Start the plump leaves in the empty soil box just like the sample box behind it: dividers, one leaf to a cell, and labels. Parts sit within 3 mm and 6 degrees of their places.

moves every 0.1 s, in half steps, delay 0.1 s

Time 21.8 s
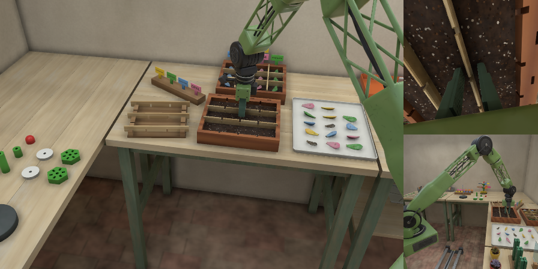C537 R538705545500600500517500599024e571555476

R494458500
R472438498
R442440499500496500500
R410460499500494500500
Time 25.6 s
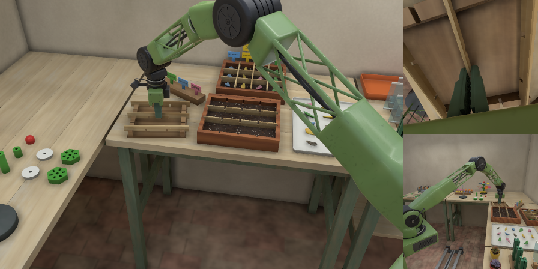C537 R462709543500600500500500600005e527584470

R502456500500502500500
R510426499500510500500
R522414497500520500500
R542438496500534500500
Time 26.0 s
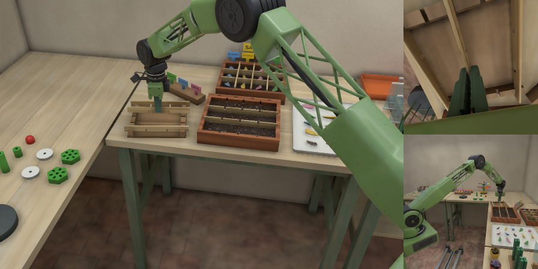C537 R463700543500600500503500600004e529579468

R556474495500546500500
R562496497500554500500
R564498496500556500500
R564498496500554500500
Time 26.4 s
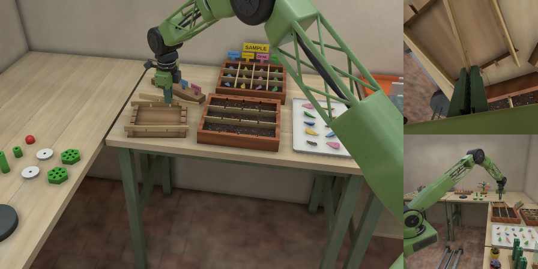C537 R474692542500600500534500594004e537568466

R564502496498554500500
R564500496498554500500
R564498496500554500500
R564500494500554498500
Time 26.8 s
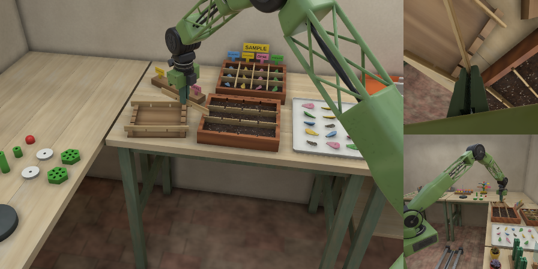C537 R487692541500600500569500572004e544561466

R564500496500554498500
R562500495500554500500
R562500495500554500500
R564498496500554500500
